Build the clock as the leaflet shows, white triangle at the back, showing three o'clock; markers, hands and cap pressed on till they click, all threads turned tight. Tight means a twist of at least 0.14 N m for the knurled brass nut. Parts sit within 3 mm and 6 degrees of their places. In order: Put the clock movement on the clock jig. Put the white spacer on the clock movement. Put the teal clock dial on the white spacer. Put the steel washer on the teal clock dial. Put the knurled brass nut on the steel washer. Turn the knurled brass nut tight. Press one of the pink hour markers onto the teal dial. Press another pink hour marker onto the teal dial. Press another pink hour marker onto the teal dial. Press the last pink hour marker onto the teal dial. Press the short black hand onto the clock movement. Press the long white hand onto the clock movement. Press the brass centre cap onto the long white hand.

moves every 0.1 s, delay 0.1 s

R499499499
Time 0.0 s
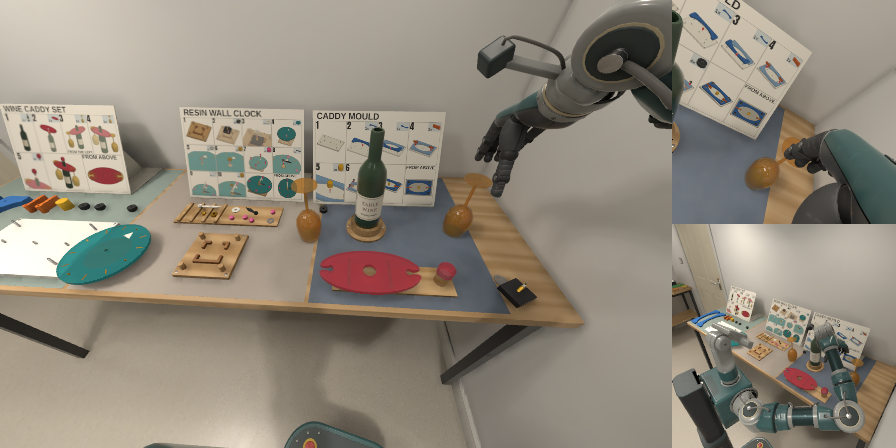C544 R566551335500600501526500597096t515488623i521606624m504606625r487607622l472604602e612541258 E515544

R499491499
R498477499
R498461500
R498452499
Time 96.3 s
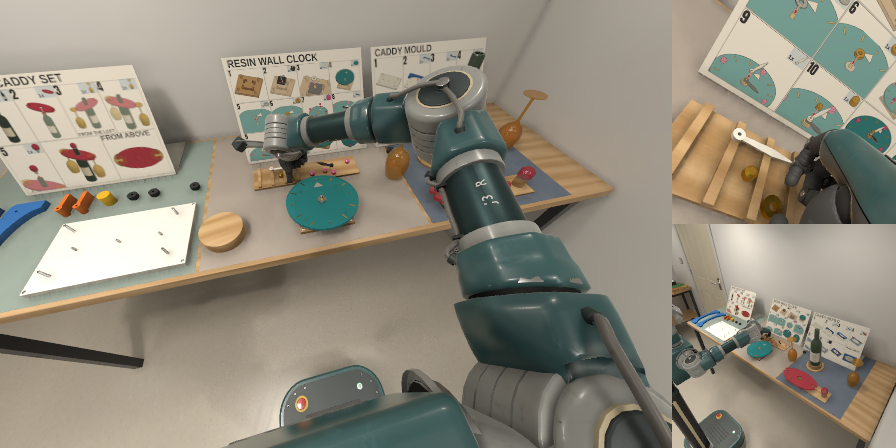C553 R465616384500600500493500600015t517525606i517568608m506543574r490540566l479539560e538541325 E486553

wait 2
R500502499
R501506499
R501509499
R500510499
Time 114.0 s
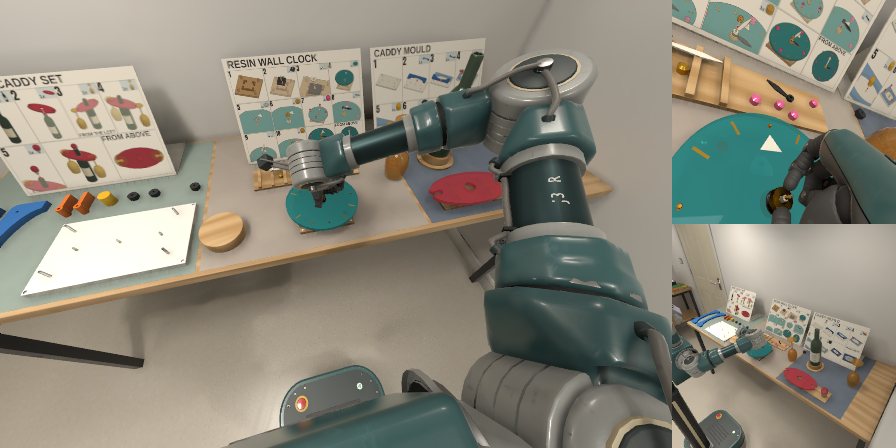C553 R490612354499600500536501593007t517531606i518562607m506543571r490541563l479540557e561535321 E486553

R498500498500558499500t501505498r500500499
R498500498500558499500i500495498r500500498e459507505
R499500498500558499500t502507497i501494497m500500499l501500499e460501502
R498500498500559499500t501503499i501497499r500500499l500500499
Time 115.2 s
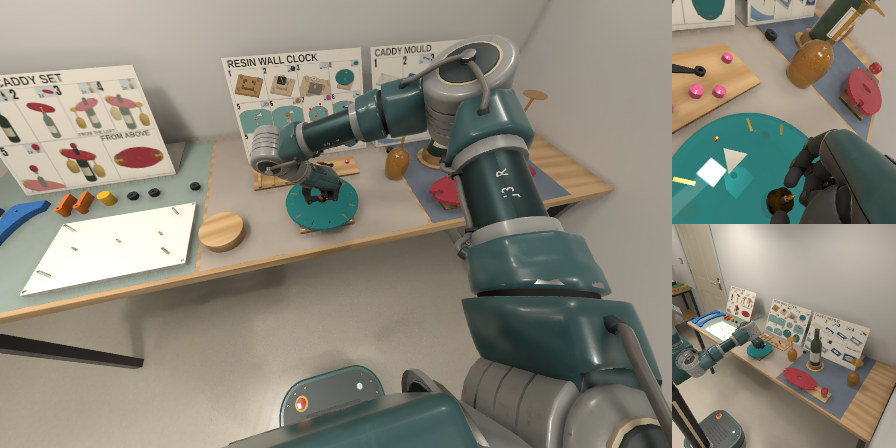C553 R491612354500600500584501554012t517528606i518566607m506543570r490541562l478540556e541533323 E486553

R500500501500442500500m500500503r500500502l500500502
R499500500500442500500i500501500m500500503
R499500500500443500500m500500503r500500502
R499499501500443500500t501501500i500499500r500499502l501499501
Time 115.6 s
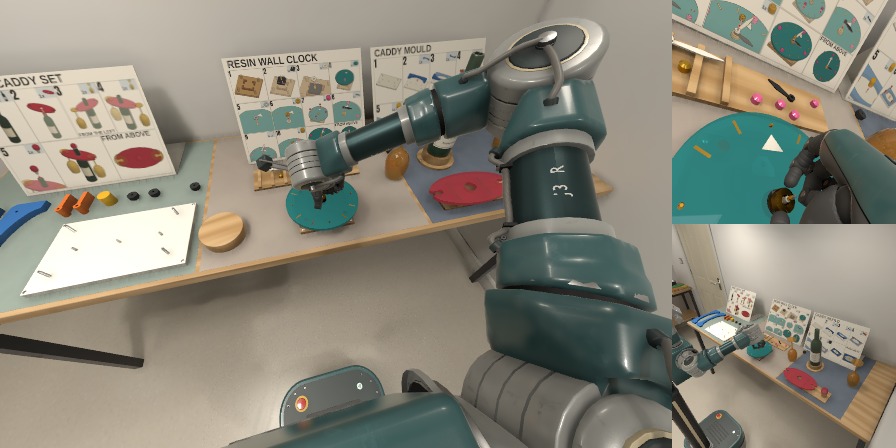C553 R490613354501600499516501599012t517527606i518566607m506543573r490541564l478540558e558528320 E486553

R500500501500444500500t501506498i501494498m500500499r499500500l501499500e542502484
R500499500500465501500t500505500i500495500m500500501r500500501l500499501e530507489
R500499500500508501500t500502500i500499500
R499500499500543501500t501505498i501495498m500500499r500500499l500500499
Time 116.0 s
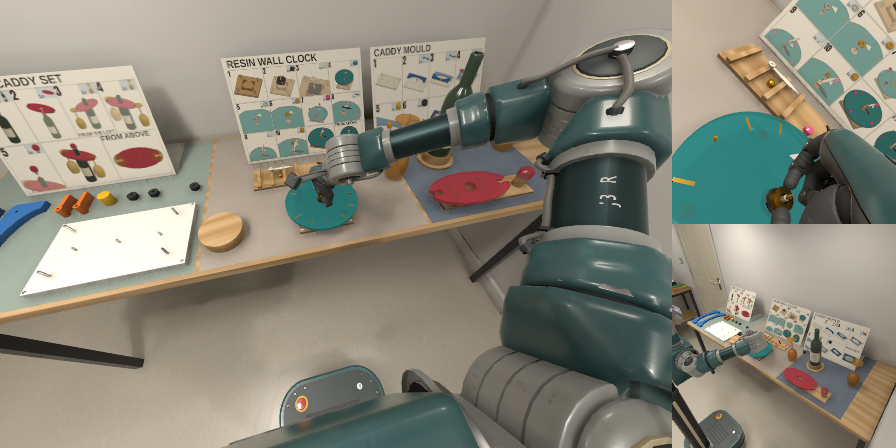C553 R490612355501600500464501593008t517531606i518563607m506543574r490540566l478539559e573530315 E486553

R498500498501557501500t500502499i500498499m500500497r500500497
R499500498501560500500t501503499i500497499l501501498
R499500498500560500500
R499501498500560499500t502504499i501496499l500501499e451505511
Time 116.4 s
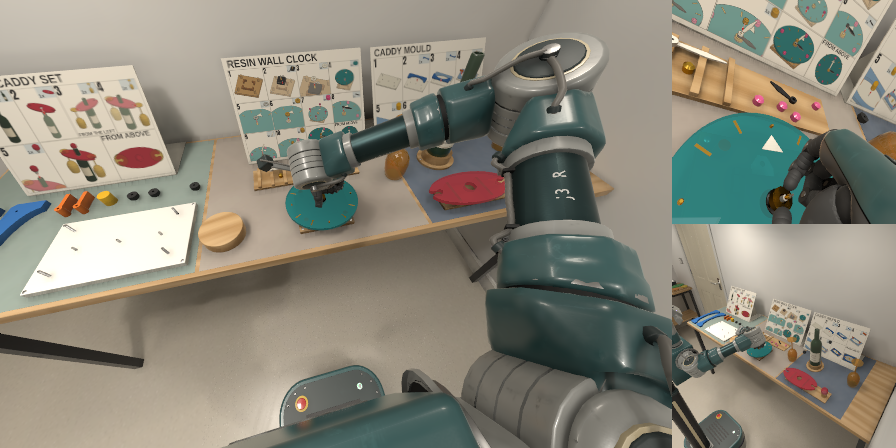C553 R490612354500600500533500594007t517531606i518563607m507543571r490540563l479539557e560531320 E486553

R499501498500560499500t502505499m500500499l500500499
R499501498500560499500t502506498i501495498r500501499e458511506
R499501498500559500500m500501498r500501498l500500499
R499501498500559499500t501504499i500497499m500500499r500500499e466506501
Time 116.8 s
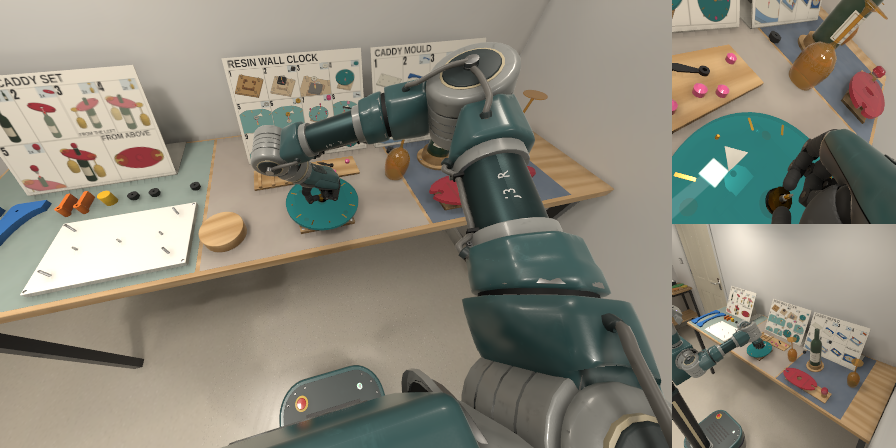C553 R490612354499600499592501538006t517531606i518562607m507543570r490541562l479540556e543534324 E486553

R499501499500560499500t500501500i500499500m500500501r500499501l500500501e469505500
R499500499501539499500t500499500i500501500l500500501
R500501499500495500500t500498500i500502500
R501501499500459500500t500496501i500503500
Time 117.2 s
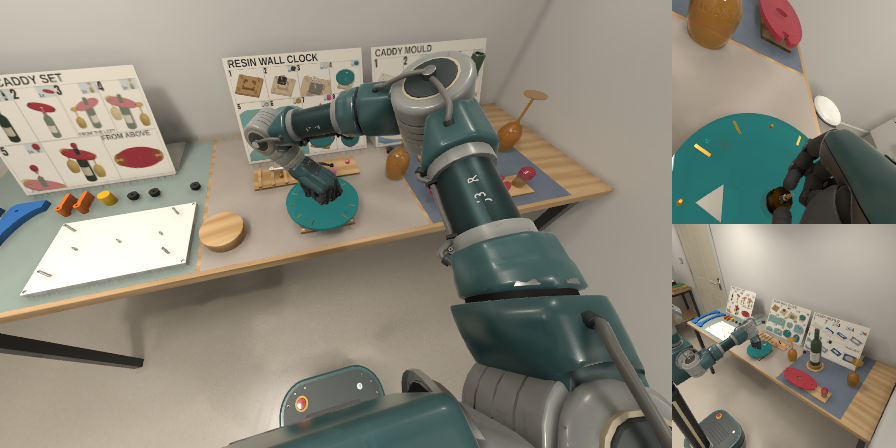C553 R490612354500600500597500477007t517531606i518563607m507543571r490540563l478540557e532536324 E486553

R501499499500445500500t500497500
R500498499500443500500
R500499500500442500500e529481494
R500500501500442499500m500500502r500500502l500500501
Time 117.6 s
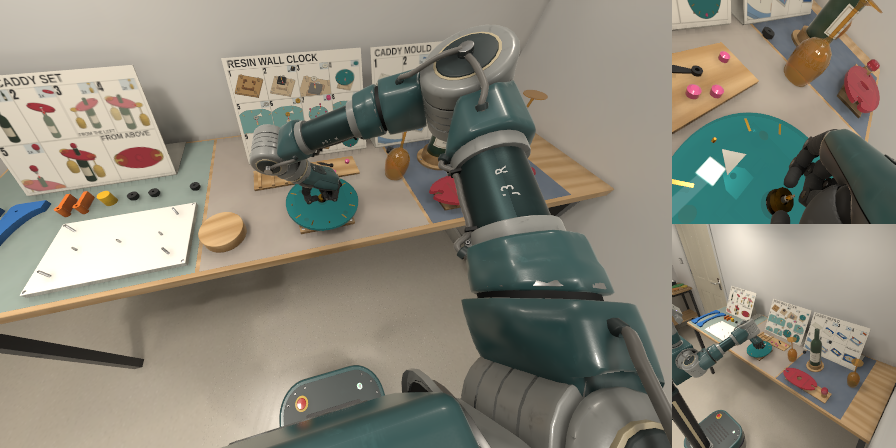C553 R491612354500600499585501552012t517528606i518566607m507543571r490540563l478540557e540530323 E486553

R500499501500442499500i499501500m500500503
R499499501500443500500t500500501l500500502
R499500500500443501500r500500502e555507489
R499500500500443501500i500499500l501499501e556514487
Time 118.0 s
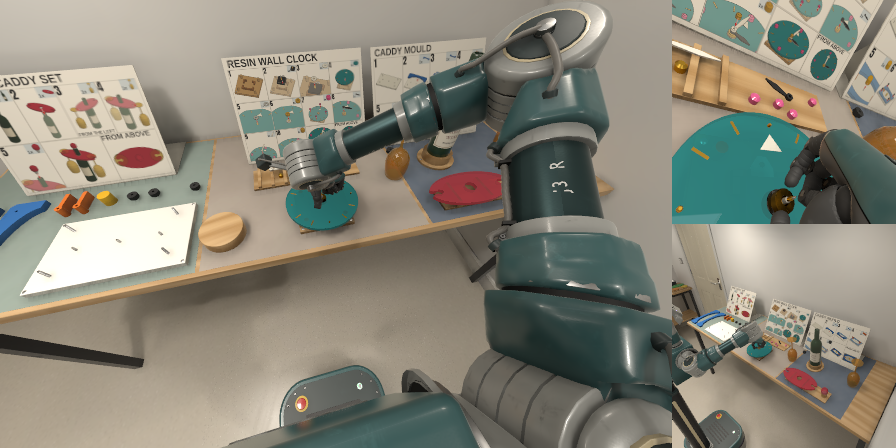C553 R490612354501600499518500598012t517528606i517567607m507543574r490540565l478540558e556525319 E486553

R500500501500444500500t501506498i501494498m500500499r500500499l501500500
R500499501500462500500t501505500i501496501m500500501r499500500l501500501e533512490
R500499501500504501500t500503500i500498501e506514502
R499501499500540501500t500502499i500498499m499500500r500501500l500500499
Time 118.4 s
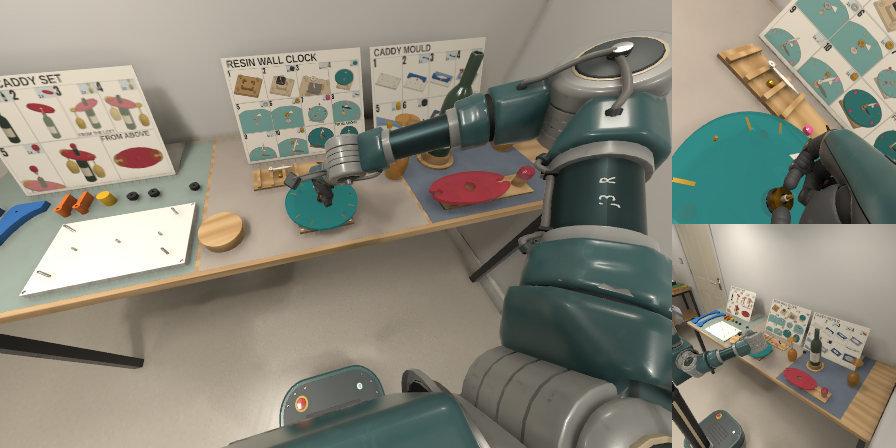C553 R490612355501600500457500590007t518531606i518563607m507543574r490540565l479539559e574530314 E486553

R499501498501556501500m500500498r500501498
R499500498501560500500t501503499i500497498l500500498
R500500498500560500500m500500498e449503514
R499500498500560500500m500500498r500500499l500500499
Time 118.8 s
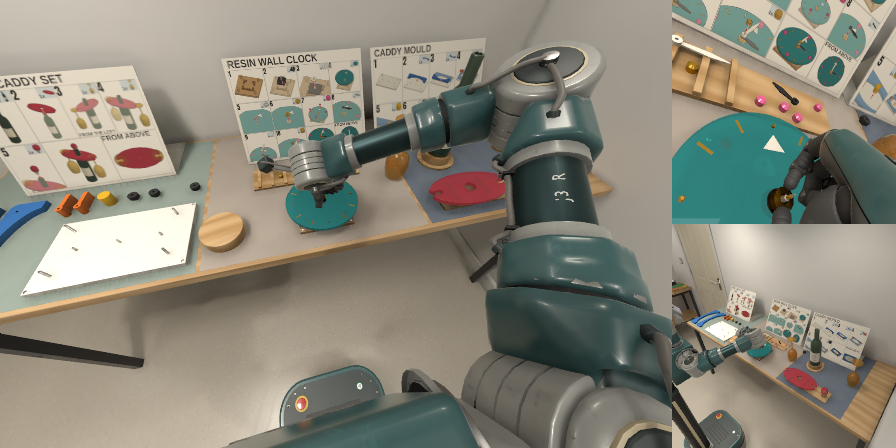C553 R490612354500600499541501591007t517531606i518563607m506543572r490541564l479540558e556533321 E486553

R499500498500560499500t501504499i500496499r500500499e452505508
R499500498500560499500l500500499
R499500498500560499500m500500499r500500499e462510504
R499501498500560499500t501502499i501498499e467507501
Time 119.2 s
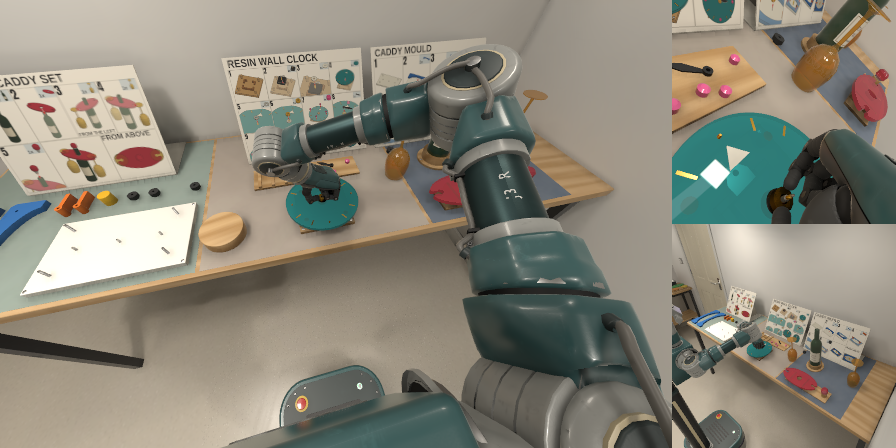C553 R490612354499600499592501540007t517531606i518563607m506543571r490541563l478540557e543535324 E486553

R499500498500559499500t500501500i500500499m500500501r500500501
R499500498500542499500t500499500i500501500m500500501r500500501l500500501
R500500499500499500500t500498500i500502500
R501500499500462500500t500497500i500502500
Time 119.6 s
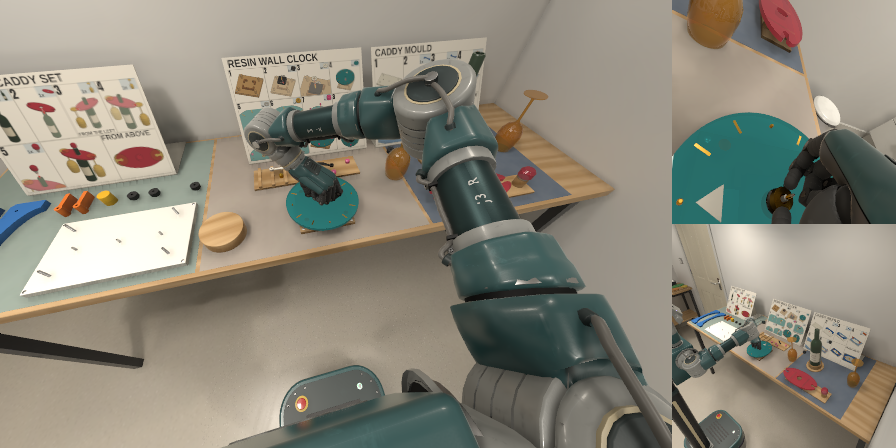C553 R490612354500600499599500483008t517530606i518564607m506543571r490541563l478540557e534538324 E486553

R501499499500445500500
R500499500500443500500
R500499500500442500500e529480494
R500499500500442500500m500500501r500500501
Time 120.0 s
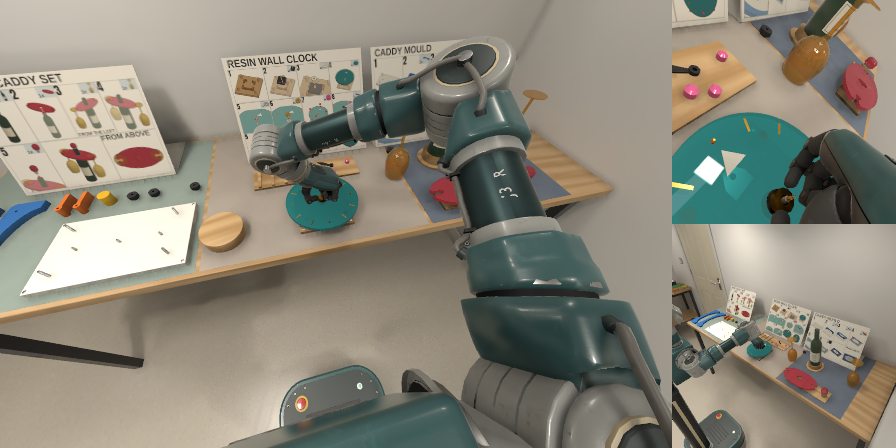C553 R490612354500600499586501551011t517528606i518565607m506543571r490541564l478540558e540533323 E486553

R500499500500442500500t500499500i499501501m500500502l501500501
R500499501500443500500m500500502r500500502
R500500501500443500500m500500502
R499500500500443500500t500501500i500499500l500500501
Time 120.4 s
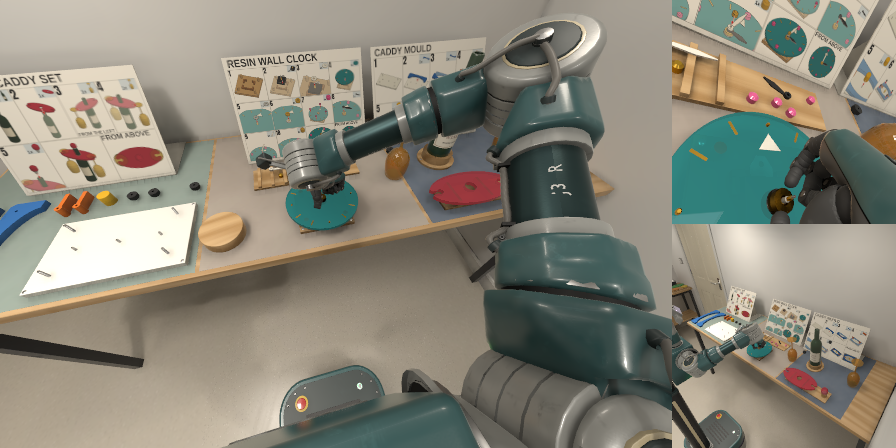C553 R491612354501600499520501598012t517527606i517566608m506543573r490541565l479539558e557528320 E486553

R499500500500444500500t501506499i501495498m500500499r500500499l500499500e551513485
R499499501500451501500t501502500i500499500m500500501r500500501l500500501
R500499502500472501500t501506498i501494498m500500499r500500499l500500499
R499499501500491501500t500508497i501492497m500500497r500500497l501500497
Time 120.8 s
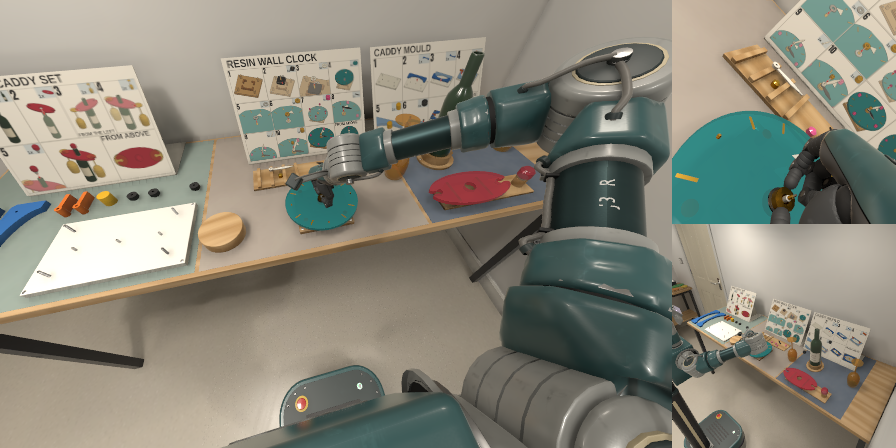C553 R490612355501600500449500586008t518530606i518564607m506543573r490540565l478539559e575531314 E486553

R499500500500499501500r500500497l501501497
Rt500504499i501496499m500500497r500500497
R500500500t500502499i500498499m500500497r500500497l501501498
R500500500500508500500m500500497l500500498e500506502
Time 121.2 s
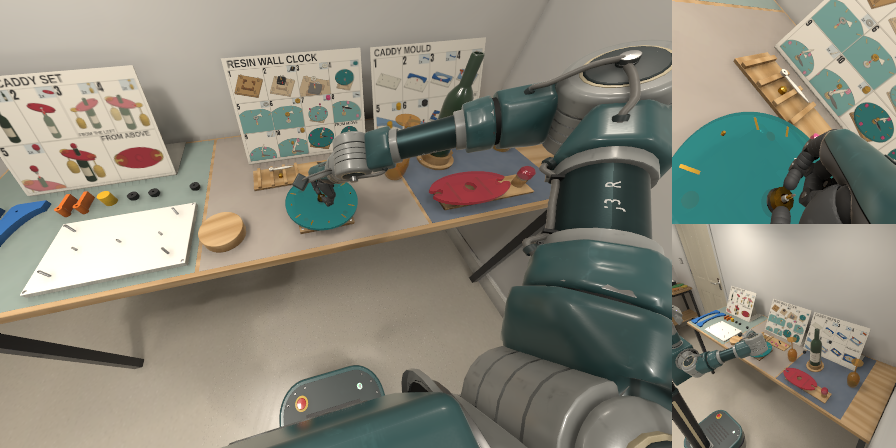C553 R490612355500600500446500584007t518531606i518563607m506543570r490541562l479540556e577531313 E486553

R500501499500528500500t500505498i501494498m500500497r500500497l500500498e489514509
R500501499500547500500i501495498m500501498r500501498l500500498
R499501499500557500500t500502499i501497499l500501499
R499501498500559500500i500497499m500500501r500501501l500500501
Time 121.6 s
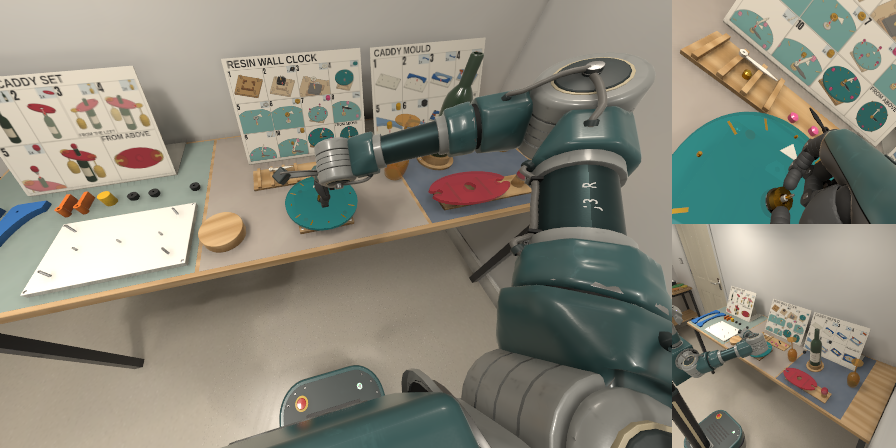C553 R490612355500600500488500599007t518531606i518563607m506544566r490541559l479540553e572534317 E486553

R499501498501559499500i500498499m500500502e449502515
R499501498500559499500m500500503r500500502l500499502e446501512
R499500498500559499500r500500502
R499500498500559499500m500500502e458508506
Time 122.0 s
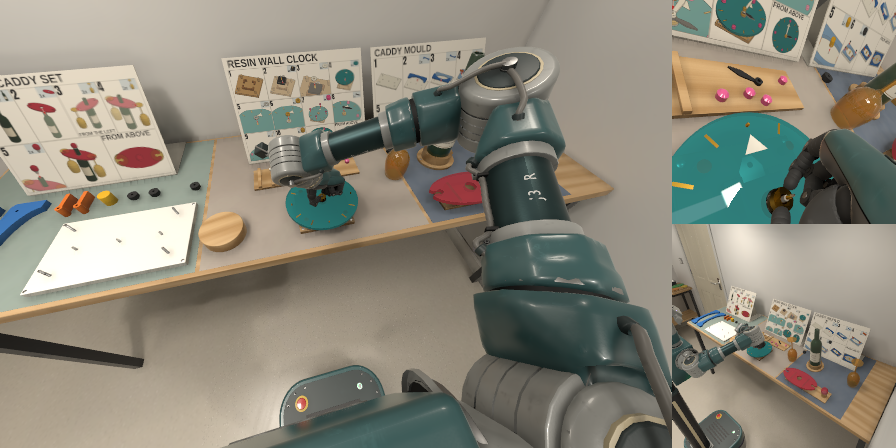C553 R490612354499600500566501575007t517531606i518563607m506544568r490541561l478540555e553535323 E486553

R499501498500559499500l501500501e458501502
R499501498500559499500i500498500e462500500
R499501498500559499500t500501500i500499500m500500499l500500499e469502499
R499500498500545500500t500499500i500501500r500500499l499500499
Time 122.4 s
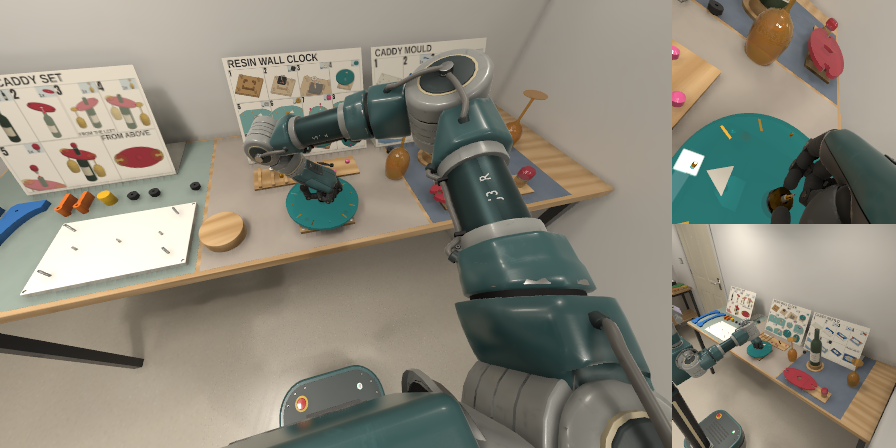C553 R490612354500600500600500501007t518531606i518563607m506544570r490541562l479540556e537536324 E486553

R500500498500503500500t500498500i500502500
R501500499500464500500t500497500i500502500e508487498
R501500499500445500500
R500499499500442500500
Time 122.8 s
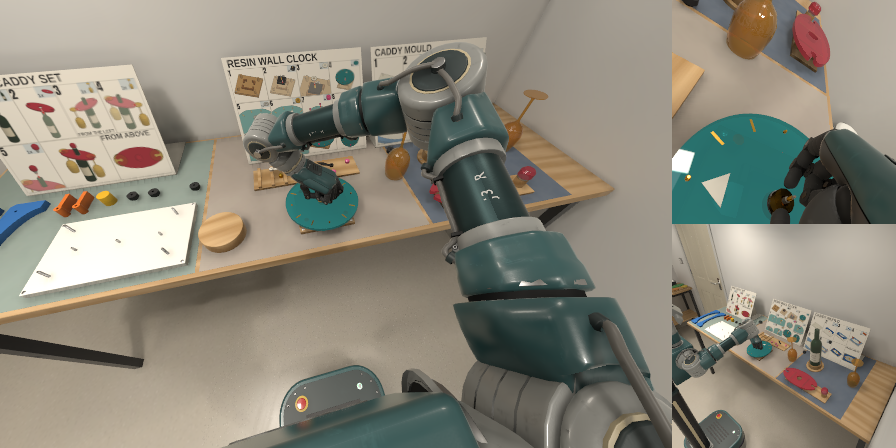C553 R491613354500600500598500520011t517528606i518565607m506544569r490541561l478540555e536532323 E486553

R500499500500442500500m500500502r500500502l501500502
R500499501500443500500i500501500m500500504r500499503
R500499501500443499500i500501501m500500504e539487492
R499500500500443499500m500500503r500499503l500500502
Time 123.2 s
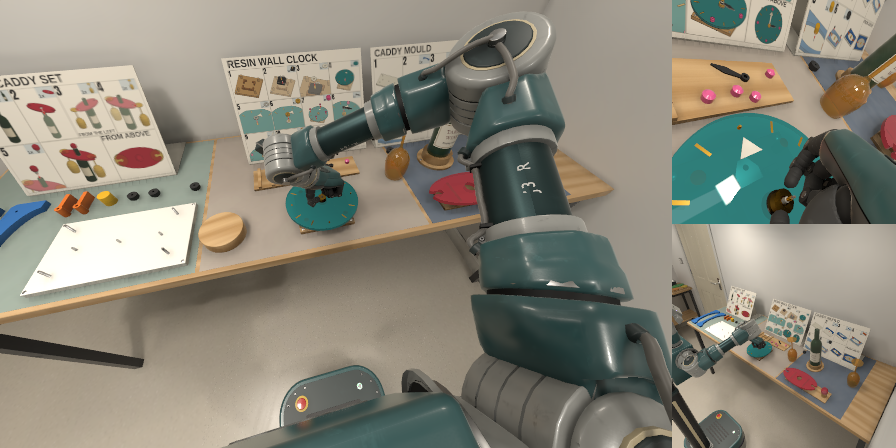C553 R491613354500600499560500580012t517528606i518566607m506544571r490541563l479540557e546528322 E486553

R499500500500442500500e554505489
R499500500499442501500m500500501l500499502
R500500501499444501500t500504499i500495498m499500500
R499499501501455501500t500503501i500496500m500500501e537510488
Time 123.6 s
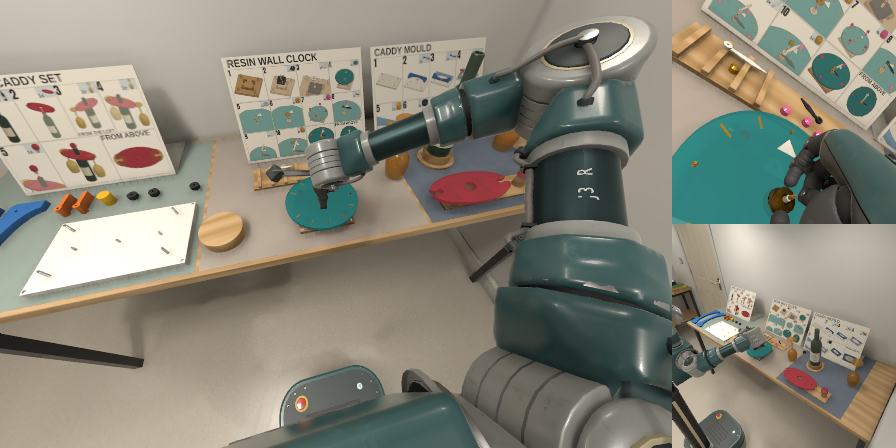C553 R490612354501600499481501598012t517528606i518566608m506544574r490540565l478539559e566527317 E486553

R499499500501495501500t500502500i500498499e512517500
R500500499500535501500t501508497i502492497m500500498r500500498l501501499
R499500499500555501500t502516492i503485492m500500497r500500497l501501497
R499499499501559500500t502519490i503483490
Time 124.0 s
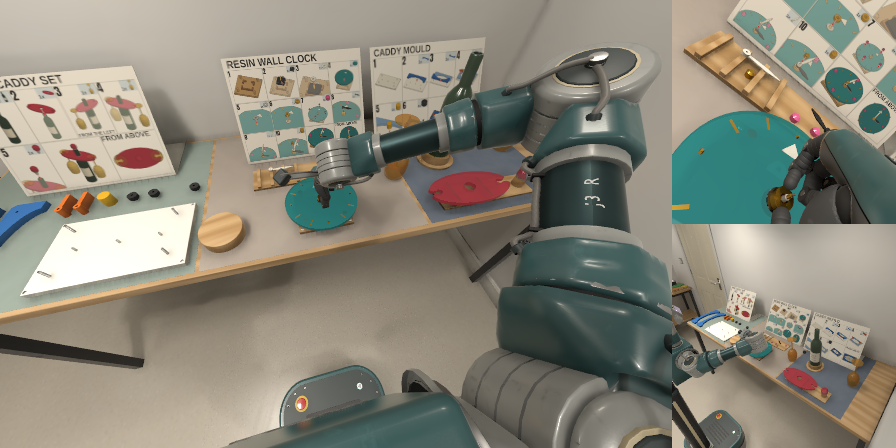C553 R490613355500600500486500599007t517531606i518562607m506544573r491540565l479539559e571532316 E486553

R499499498501560500500t503519490m500500497r500500497e448502515
R499500498500560500500t503520490i502483491m500500497r500500497l500500498
R498500498500560500500t504518491i499485492m500500497l500500498e452503508
R498500499500560499500t504516492i499486493m500500497r500500497l500500498
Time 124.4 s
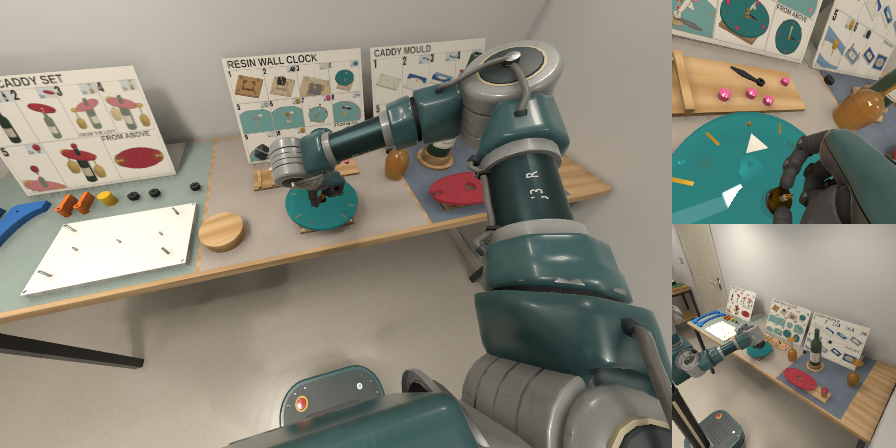C553 R490613354499600500564501577006t516532606i521562607m506544569r491540561l479540555e553533322 E486553

R499501498500559499500t504514492i501487493m500500497l500501498e462510504
R499501498500559499500t503510495i502491495m500500498l500500499e466509502
R499501498500560499500t500503499i500497499m500500501r500500501l500500501
R499500498500549500500t499500500i500501500m500500502
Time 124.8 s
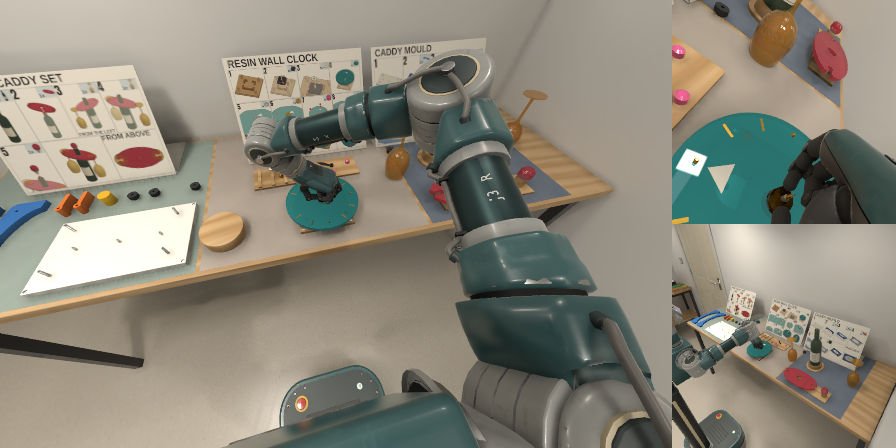C553 R490612354500600500600500504006t517531606i518562608m506544566r491540559l479540553e537536324 E486553

R500500499500509500500t499499500i499502500
R501500499500468500500t500498500i499503500e506487498
R501500499500447499500t500497500i499503500
R501500499500442499500t500496501
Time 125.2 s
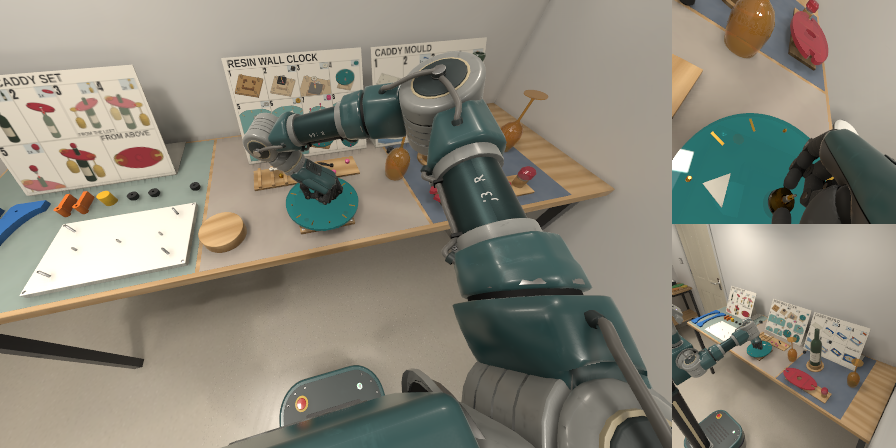C553 R490613354500600500598500517010t516529606i517565608m506544568r491540560l479540555e537534324 E486553

R501500500500442500500
R500499500500443500500t500499500m500500502r500500502l500500501
R499499500500443500500t501500500m500500504l501499502
R499499500500442500500m500500505l501499503
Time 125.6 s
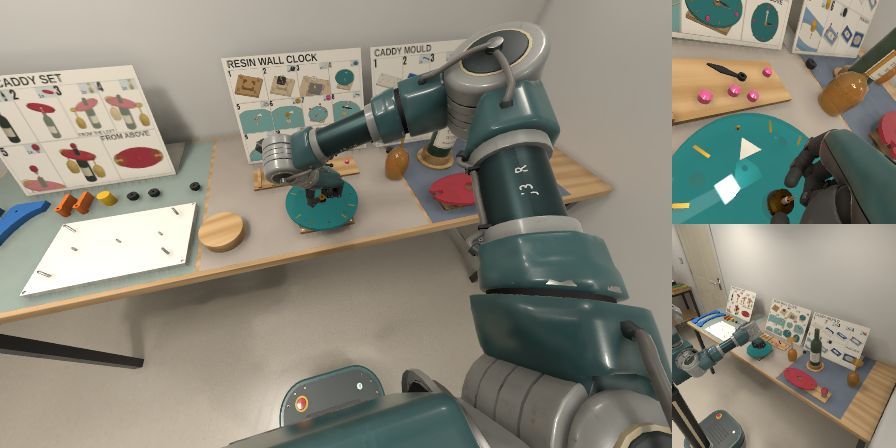C553 R491613354500600500562500579013t516527607i517566608m506544569r491540561l478540555e546530322 E486553

R500499501500442500500m500500504r499500502e549495487
R500500501500443500500t501501500m500500503r499500504l500500503e551503486
R499500500499444500500t501505498i501496498m500500501r499500503l500500502e550515486
R499499501500452500500t500503499i500497500m500500501
